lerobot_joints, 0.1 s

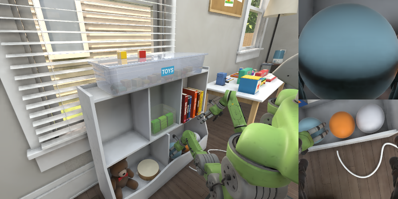R joints 33 -19 85 70 143 147 -158, 497 -362 401, 49 10 -87, -15 -97 -20, 126, tips 18 -74 147, 18 74 147, -18 74 147, -18 -74 147. L joints -39 26 32 26 138 73 -63, 627 -144 135, 52 0 -86, 2 -100 1, 122, tips 19 69 148, 18 -69 148, -18 -67 148, -18 66 148. Torso joints 33. Camera 37 581 970, 72 -58 -38, -64 -77 -3
{"right_j1.pos": 32.8, "right_j2.pos": -19.4, "right_j3.pos": 85.4, "right_j4.pos": 70.2, "right_j5.pos": 142.9, "right_j6.pos": 146.9, "right_j7.pos": -157.8, "right_grip.pos": 100, "right_thumb_x.pos": 18.4, "right_thumb_y.pos": -73.8, "right_thumb_z.pos": 146.7, "right_index_x.pos": 18.4, "right_index_y.pos": 73.7, "right_index_z.pos": 146.7, "right_middle_x.pos": -18.4, "right_middle_y.pos": 73.7, "right_middle_z.pos": 146.7, "right_ring_x.pos": -18.4, "right_ring_y.pos": -73.7, "right_ring_z.pos": 146.7, "left_j1.pos": -39.3, "left_j2.pos": 26.4, "left_j3.pos": 32.4, "left_j4.pos": 26.3, "left_j5.pos": 138.1, "left_j6.pos": 72.6, "left_j7.pos": -63.3, "left_grip.pos": 97, "left_thumb_x.pos": 18.9, "left_thumb_y.pos": 68.9, "left_thumb_z.pos": 147.6, "left_index_x.pos": 18.4, "left_index_y.pos": -69.1, "left_index_z.pos": 147.5, "left_middle_x.pos": -18.4, "left_middle_y.pos": -66.9, "left_middle_z.pos": 148.2, "left_ring_x.pos": -18.4, "left_ring_y.pos": 66.3, "left_ring_z.pos": 148.5, "t1.pos": 33.4}

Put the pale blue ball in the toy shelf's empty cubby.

{"right_j1.pos": 32.8, "right_j2.pos": -19.4, "right_j3.pos": 85.4, "right_j4.pos": 70.3, "right_j5.pos": 142.8, "right_j6.pos": 146.9, "right_j7.pos": -157.8, "right_grip.pos": 100, "right_thumb_x.pos": 18.4, "right_thumb_y.pos": -73.8, "right_thumb_z.pos": 146.7, "right_index_x.pos": 18.4, "right_index_y.pos": 73.6, "right_index_z.pos": 146.7, "right_middle_x.pos": -18.4, "right_middle_y.pos": 73.6, "right_middle_z.pos": 146.7, "right_ring_x.pos": -18.4, "right_ring_y.pos": -73.6, "right_ring_z.pos": 146.7, "left_j1.pos": -42.1, "left_j2.pos": 18.5, "left_j3.pos": 40.3, "left_j4.pos": 33.1, "left_j5.pos": 131.4, "left_j6.pos": 75.9, "left_j7.pos": -59.8, "left_grip.pos": 85, "left_thumb_x.pos": 18.4, "left_thumb_y.pos": 47.4, "left_thumb_z.pos": 152.1, "left_index_x.pos": 18.4, "left_index_y.pos": -36.4, "left_index_z.pos": 152.6, "left_middle_x.pos": -18.4, "left_middle_y.pos": -34.9, "left_middle_z.pos": 152.2, "left_ring_x.pos": -18.4, "left_ring_y.pos": 34.2, "left_ring_z.pos": 153.1, "t1.pos": 33.5}
